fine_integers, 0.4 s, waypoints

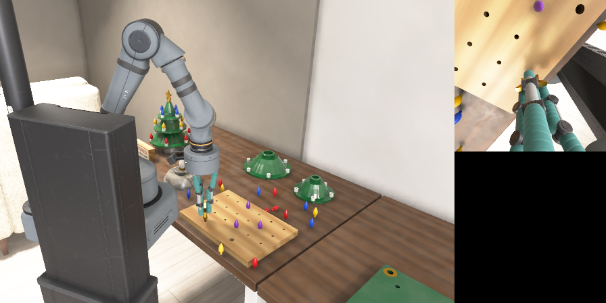R 238 -119 64, 1 -2 -100, -61 -80 1, 15. Base. Camera -592 -503 664, 85 32 -41, 36 -93 1
23814,-11911,6408,29622,-9995,164,1479,0,0,0

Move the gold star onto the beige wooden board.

23811,-11975,5537,29612,-10001,190,1030,-3,-4,-1
